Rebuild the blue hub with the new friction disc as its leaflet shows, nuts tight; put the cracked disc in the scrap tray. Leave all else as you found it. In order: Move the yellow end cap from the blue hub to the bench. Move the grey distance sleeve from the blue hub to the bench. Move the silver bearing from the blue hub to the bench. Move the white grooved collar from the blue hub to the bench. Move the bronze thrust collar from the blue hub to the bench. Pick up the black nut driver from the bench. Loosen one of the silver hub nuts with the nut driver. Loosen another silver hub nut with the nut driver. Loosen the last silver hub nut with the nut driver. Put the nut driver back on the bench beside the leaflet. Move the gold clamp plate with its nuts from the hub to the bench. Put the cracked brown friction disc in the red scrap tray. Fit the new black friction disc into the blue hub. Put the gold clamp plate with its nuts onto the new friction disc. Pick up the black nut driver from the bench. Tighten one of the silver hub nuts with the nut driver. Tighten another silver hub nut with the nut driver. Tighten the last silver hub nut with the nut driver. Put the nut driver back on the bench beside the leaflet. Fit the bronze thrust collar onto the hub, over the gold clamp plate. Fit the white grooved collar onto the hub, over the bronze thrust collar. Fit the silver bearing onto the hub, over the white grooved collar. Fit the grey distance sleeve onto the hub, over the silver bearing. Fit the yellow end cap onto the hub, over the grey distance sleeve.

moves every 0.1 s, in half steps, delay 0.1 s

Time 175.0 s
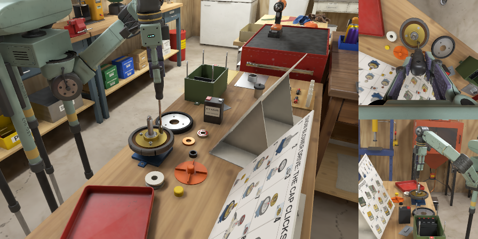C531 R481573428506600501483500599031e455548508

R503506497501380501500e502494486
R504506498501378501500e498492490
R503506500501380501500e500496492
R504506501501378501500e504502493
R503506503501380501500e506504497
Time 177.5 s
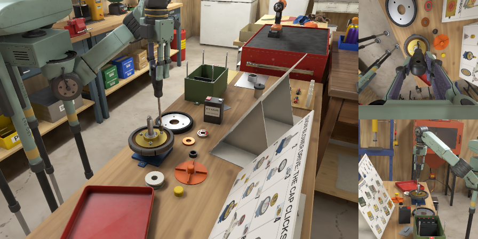C531 R481571430496600494565498424031e458553510

R500500500500618497500e501494490
R501500499500616497500e493482493
R501498499500616497500e493482493
R501500499501614496500e491484495
R500500500500616494500e493486496
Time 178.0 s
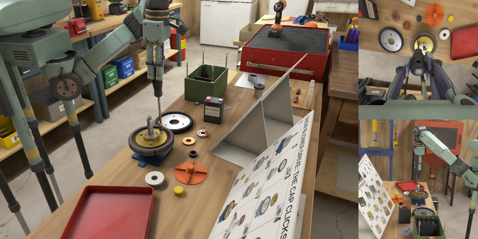C531 R481571430495600500462498408031e460553506

R499498499500616497500e494490497
R500498500500618497500e496492496
R501500499500614497500e499498499
R500500497500614497500e500500500
R499500499501618496500e501502501
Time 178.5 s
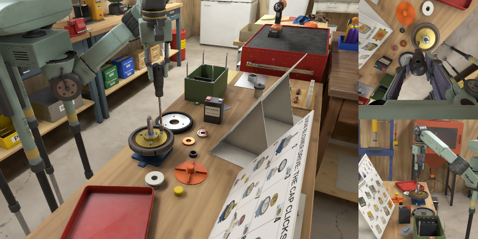C531 R481571430500600503400500491031e458551506

R497500500501618496500e503506503
R499498501501618499500e504510504
R500500500501618499500e506514505
R499500499500614497500e507516507
R497500500501618496500e507516507
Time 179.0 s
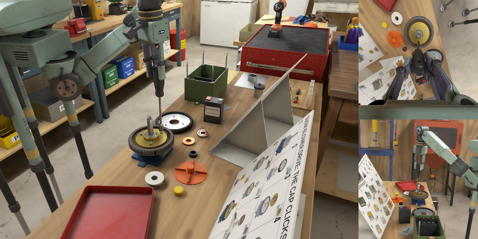C531 R481571429505600500447503585031e459553506

R499498501501616496500e507516507
R499500501501618499500e507516507
R500500500501616499500e506514505
R500500500500614497500e506514505
R499500501501616496500e504512504
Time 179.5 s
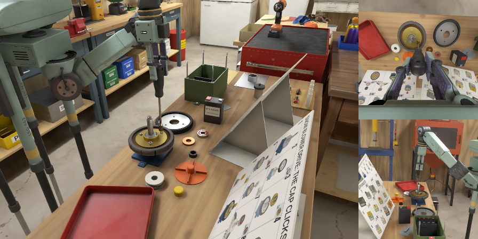C531 R480571430505600495551502586031e461557508

R499500501501610496500e503508503
R501506496503570500500e503502494
R504512490506524503500
R502512491
hold
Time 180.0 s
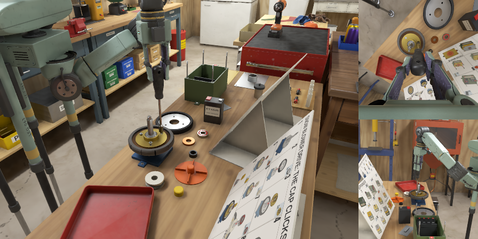C531 R481572429502600495592500538031e462559507

hold
hold
R501506499500450500500
R501506499500402500500e467456516
R501508499500384500500
